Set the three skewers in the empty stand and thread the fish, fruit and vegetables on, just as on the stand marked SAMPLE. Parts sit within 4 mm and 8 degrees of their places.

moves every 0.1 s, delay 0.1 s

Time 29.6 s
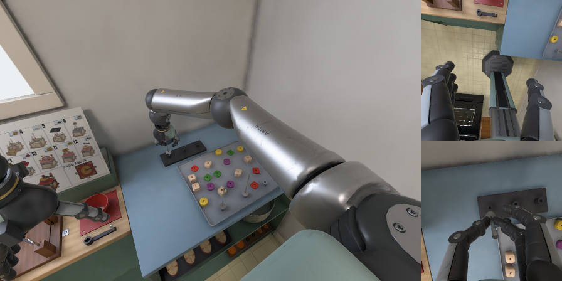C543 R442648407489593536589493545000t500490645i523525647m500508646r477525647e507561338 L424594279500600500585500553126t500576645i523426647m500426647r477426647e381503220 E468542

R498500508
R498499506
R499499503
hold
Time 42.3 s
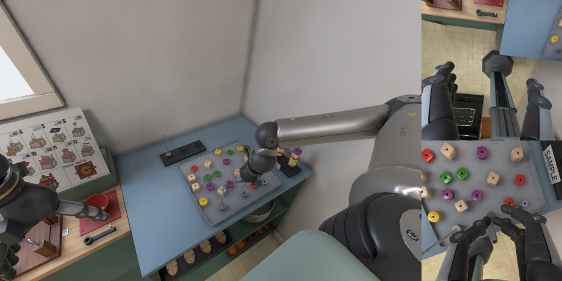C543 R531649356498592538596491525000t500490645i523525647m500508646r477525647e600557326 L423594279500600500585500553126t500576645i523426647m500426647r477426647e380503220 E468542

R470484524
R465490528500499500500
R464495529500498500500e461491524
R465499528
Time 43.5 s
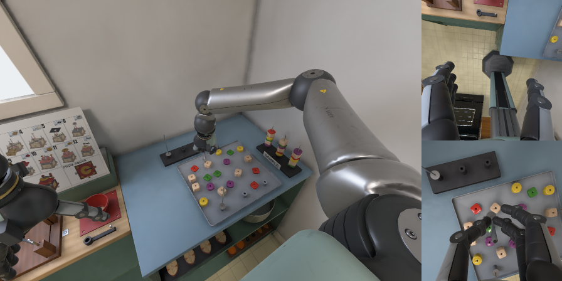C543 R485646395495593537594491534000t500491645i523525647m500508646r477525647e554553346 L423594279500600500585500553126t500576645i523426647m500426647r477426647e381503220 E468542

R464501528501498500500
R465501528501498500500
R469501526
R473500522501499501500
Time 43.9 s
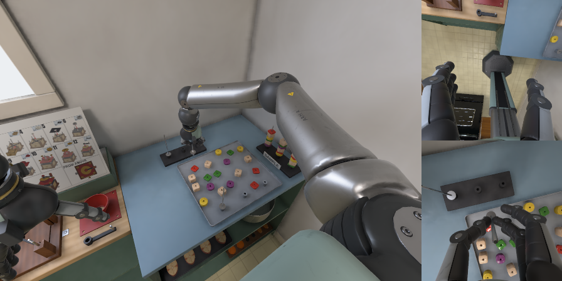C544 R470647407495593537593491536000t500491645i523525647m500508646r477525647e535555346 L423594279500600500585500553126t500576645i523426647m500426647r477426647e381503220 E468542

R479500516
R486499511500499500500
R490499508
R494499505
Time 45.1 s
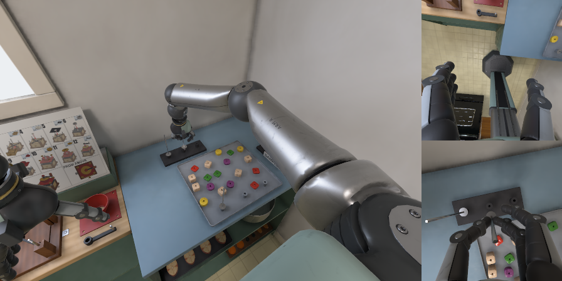C544 R461647415494593537592491537000t500491645i523525647m500508646r477525647e521558343 L424594279500600500585500553126t500576645i523426647m500426647r477426647e381503219 E468542

hold
hold
hold
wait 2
R502499498
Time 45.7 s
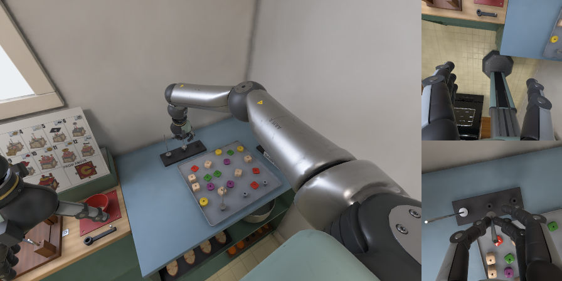C544 R461647415494593537592491537000t500491645i523525647m500508646r477525647e521558343 L424594279500600500585500553126t500576645i523426647m500426647r477426647e381503219 E468542

hold
hold
hold
R501498499
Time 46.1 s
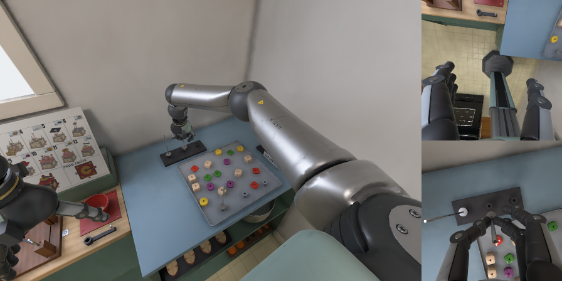C544 R461647415494593537592491537000t500491645i523525647m500508646r477525647e521558343 L424594279500600500585500553126t500576645i523426647m500426647r477426647e381503219 E468542

R500498500
R499499503500500501500
R498500505
R498500507499500501500
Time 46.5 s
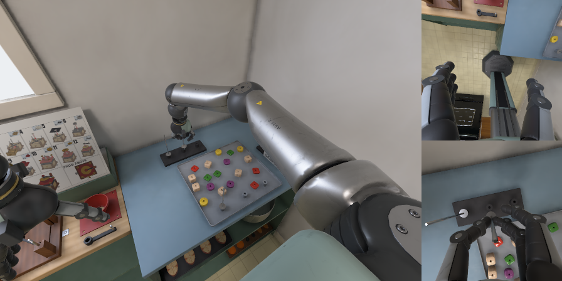C543 R460647417493593537592492537000t500491645i523525647m500508646r477525647e519559342 L424594279500600500585500553126t500576645i523426647m500426647r477426647e381503220 E468542

R497500508
R497500508
R498500506500500501500
R499499503
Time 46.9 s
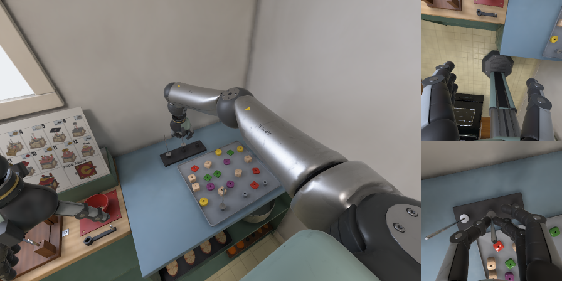C544 R459648421492593536592494538000t500491645i523525647m500508646r477525647e512562340 L424594279500600500585500553126t500576645i523426647m500426647r477426647e381503219 E468542

R500499500
R501501499
R502503498
R502502497
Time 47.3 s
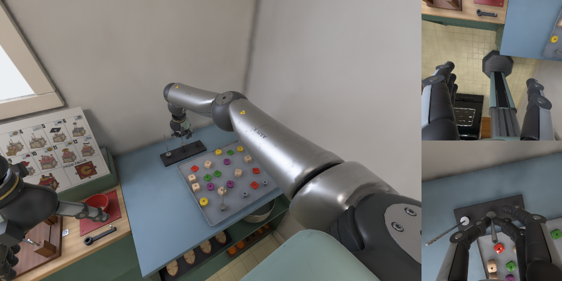C543 R458648422491593536593494537000t500491645i523525647m500508646r477525647e510563339 L424594279500600500585500553126t500576645i523426647m500426647r477426647e381503219 E468542

R502501497
hold
hold
hold
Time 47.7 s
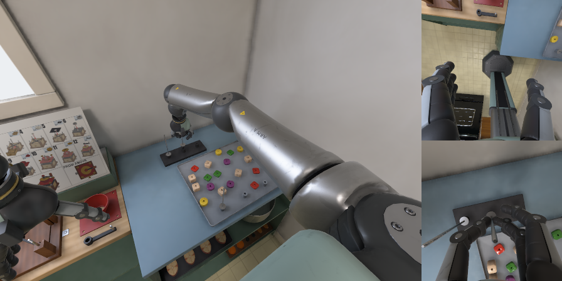C544 R458649422492593536593494537000t500491645i523525647m500508646r477525647e510564339 L424594279500600500585500553126t500576645i523426647m500426647r477426647e381503219 E468542

hold
hold
R502499497
hold
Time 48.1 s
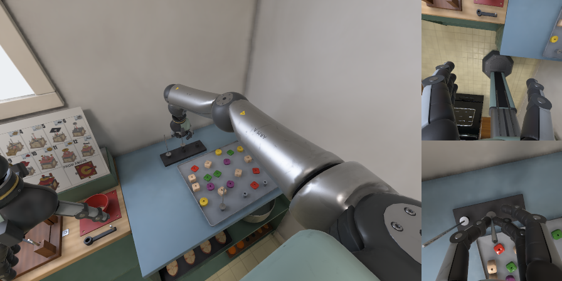C544 R458649422492593536593494537000t500491645i523525647m500508646r477525647e510563339 L424594279500600500585500553126t500576645i523426647m500426647r477426647e381503219 E468542

hold
hold
hold
R502500497
R501501497
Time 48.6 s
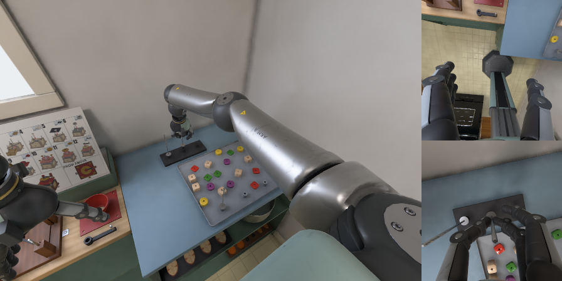C544 R459649422491593536593494537000t500491645i523525647m500508646r477525647e511563339 L424594279500600500585500553126t500576645i523426647m500426647r477426647e381503219 E468542

R501502497
R501502498
R502502498
R501503497
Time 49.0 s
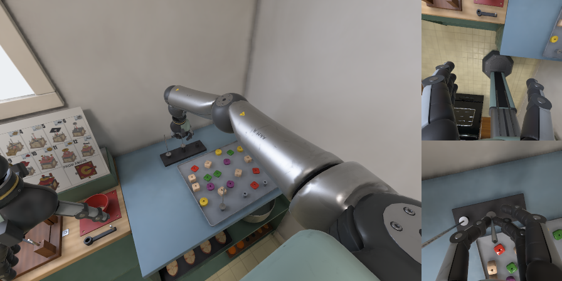C544 R458651422492593536593494537000t500491645i523525647m500508646r477525647e510564339 L424594279500600500585500553126t500576645i523426647m500426647r477426647e381503219 E468542

R502503497
R502502497
hold
hold
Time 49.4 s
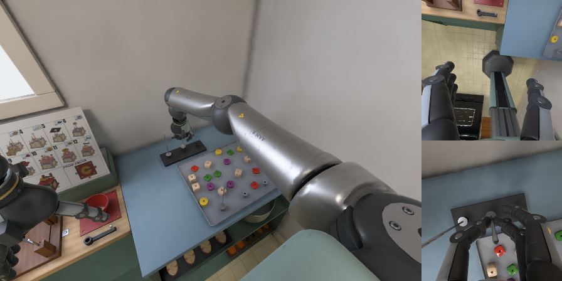C544 R459653422491593536593494537000t500491645i523525647m500508646r477525647e510565338 L424594279500600500585500553126t500576645i523426647m500426647r477426647e381503219 E468542

hold
R501503497
R501508497
R502509497
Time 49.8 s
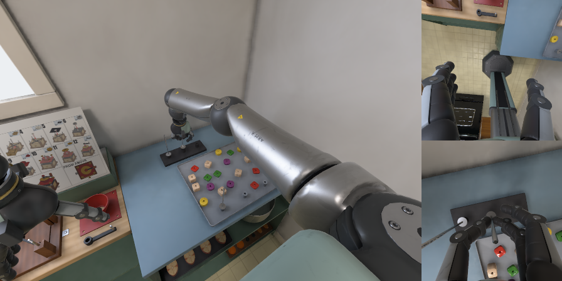C543 R458654421491593536593494537000t500491645i523525647m500508646r477525647e509566338 L424594279500600500585500553126t500576645i523426647m500426647r477426647e381503219 E468542

R502506498500500500500
R502502498
hold
hold
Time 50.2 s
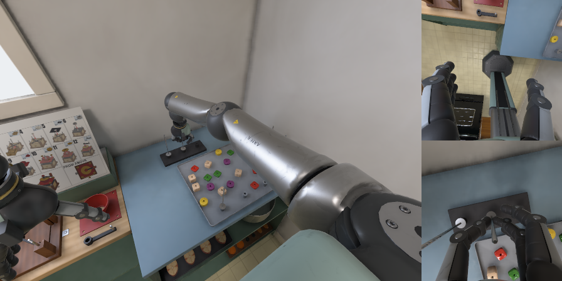C544 R458657422492593536592494538000t500491645i523525647m500508646r477525647e507569337 L424594279500600500585500553126t500576645i523426647m500426647r477426647e381503219 E468542

R502499497
Rt500492499m500504499
Rt500494498
Rt500494498m500504499
Rt500493499m500505499
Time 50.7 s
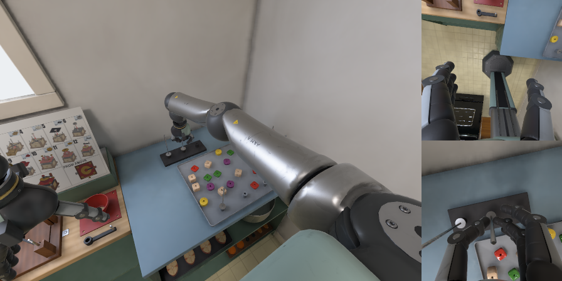C544 R458657422491593536592494538007t500486644i523525647m500511645r477525647e507569337 L424594279500600500585500553126t500576645i523426647m500426647r477426647e381503219 E468542

Rt500489501m500506501
Rt500490501m500507501
Rt500493501m500508501
Rm500507501
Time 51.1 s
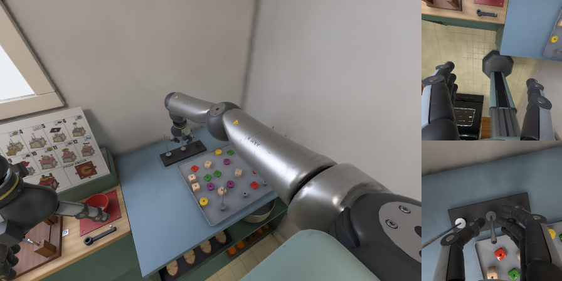C543 R458657422491593536592494538021t500478644i523525647m500517646r477525647e507569337 L424594279500600500585500553126t500576645i523426647m500426647r477426647e381503219 E468542

Rm500506501
hold
hold
R505497491
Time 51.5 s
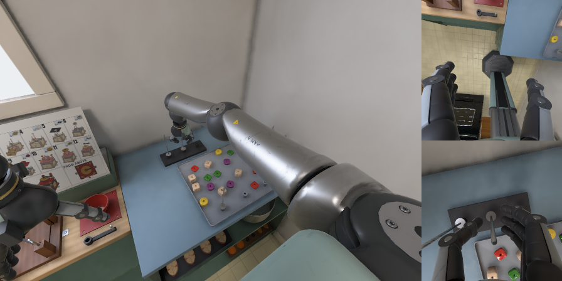C543 R458657422491593536592494538032t500474645i523525647m500524647r477525647e507569337 L424594279500600500585500553126t500576645i523426647m500426647r477426647e381503219 E468542

R508495483
R512491475
R515489467499501500500
R519486460499503500500
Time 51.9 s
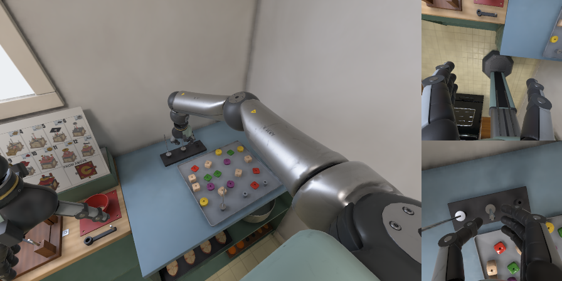C544 R461655415492593536593494537033t500474645i523525647m500525647r477525647e521564342 L424594278501600500585500553126t500576645i523426647m500426647r477426647e381503219 E468542

R522485455499504500500
R524484453498506499500
R525484453497507499500
R525484453497507499500
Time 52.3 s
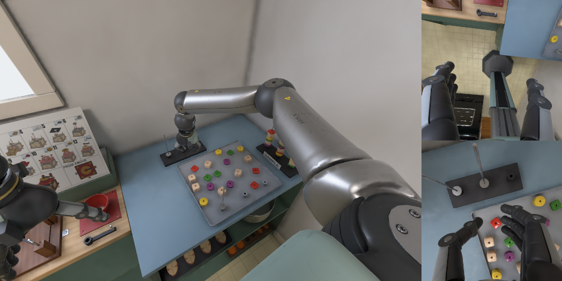C543 R472649394495594535595494530033t500474645i523525647m500525647r477525647e543556346 L423594279500600500585500553126t500576645i523426647m500426647r477426647e381503220 E468542

R525485453497508499500e522489499
R524485454497509499500e513477498
R525485453496509498500e507469497
R525485453496509498500e506465495
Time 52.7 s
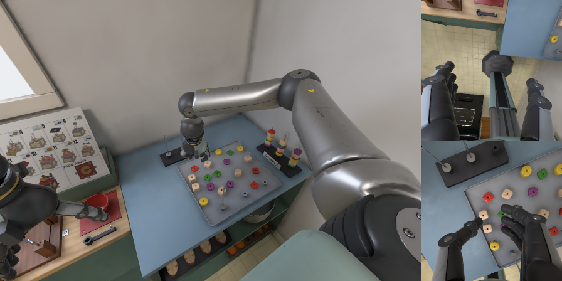C543 R481643377498594533598495520033t500474645i523525647m500525647r477525647e551551346 L423594279500600500585500553126t500576645i523426647m500426647r477426647e381503219 E468542

R525485453496509498500e505467494
R526488452496510498500e503470493
R527491452496510498500e504478494
R527495452496509498500e504485495
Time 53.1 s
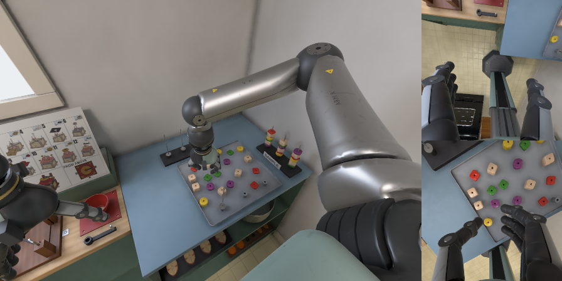C543 R493637357504596528600494507033t500474645i523525647m500525647r477525647e555536343 L423594279500600500585500553126t500576645i523426647m500426647r477426647e381503220 E468542

R526498453497509498500e500485496
R523505459497508498500e496492498
R517513468498506499500e495503502
R511525479498505499500e490515506
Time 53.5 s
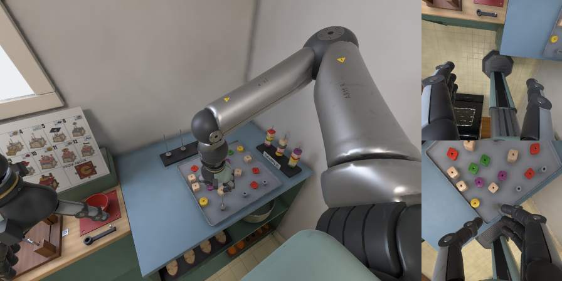C543 R505637336509597523599492493033t500474645i523525647m500525647r477525647e555532342 L423594279500600500585500553126t500576645i523426647m500426647r477426647e381503220 E468542

R506535489498505499500e486523508
R503538495498505499500e488528508
R501534498498504499500e494530507
R500526498e496523505
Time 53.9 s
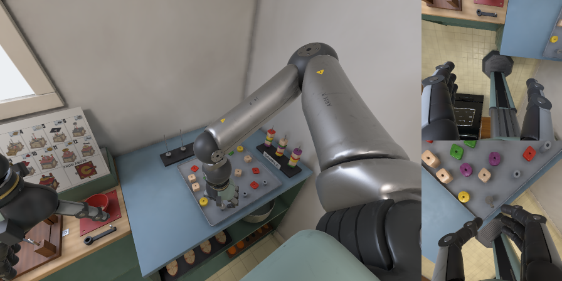C543 R507653331512597520599490486033t500474645i523525647m500525647r477525647e551543345 L423594279500600500585500553126t500576645i523426647m500426647r477426647e381503220 E468542

R501517498500501500500
R501510498
R500505498
R500502499
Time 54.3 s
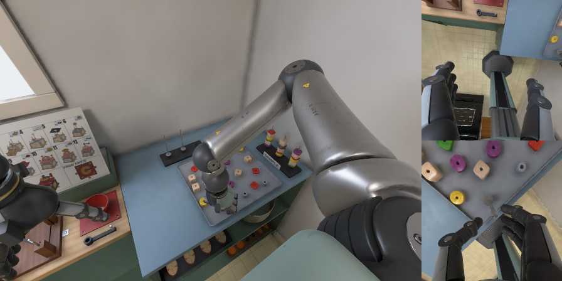C543 R507660331513597519598490484033t500474645i523525647m500525647r477525647e549548346 L423594279500600500585500553126t500576645i523426647m500426647r477426647e381503220 E468542

hold
hold
hold
R500499499
hold
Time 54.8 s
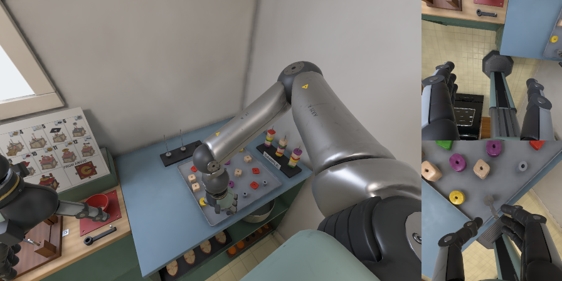C543 R507661331513597519598490484033t500474645i523525647m500525647r477525647e549548346 L423595279500600500585500553126t500576645i523426647m500426647r477426647e381503220 E468542

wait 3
R500499500
R499500501
hold
hold
R502499504504500500500
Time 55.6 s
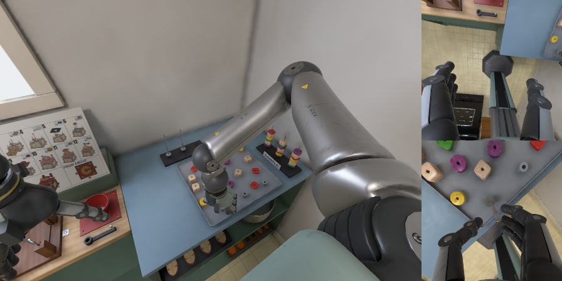C543 R507661332513597519598490484033t500474645i523525647m500525647r477525647e549548346 L423595279500600500585500553126t500576645i523426647m500426647r477426647e381503220 E468542

R503499510508500499500
R503500513510500499500
R502500512510500499500
R501500509507500499500
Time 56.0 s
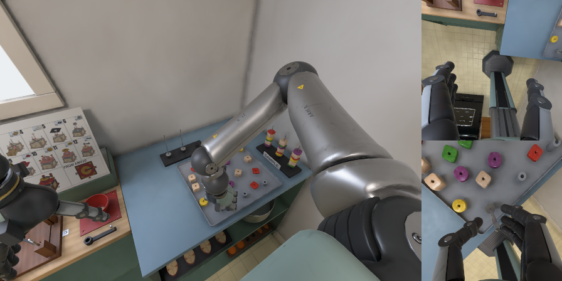C543 R508661337514594530598491483033t500474645i523525647m500525647r477525647e545548346 L423594279500600500585500553126t500576645i523426647m500426647r477426647e381503220 E468542

R501500505504500499500
hold
R501499500501500500500
hold
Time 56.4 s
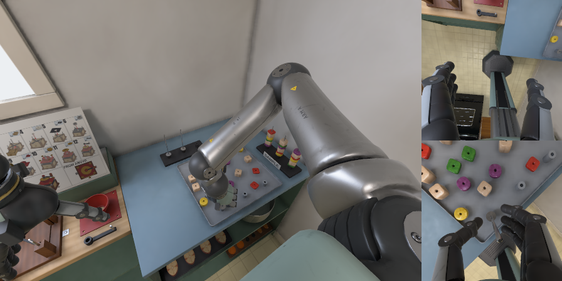C543 R508661339515592535598491482033t500474645i523525647m500525647r477525647e543549346 L423595279500600500585500553126t500576645i523426647m500426647r477426647e381503220 E468542

hold
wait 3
R500499498
hold
hold
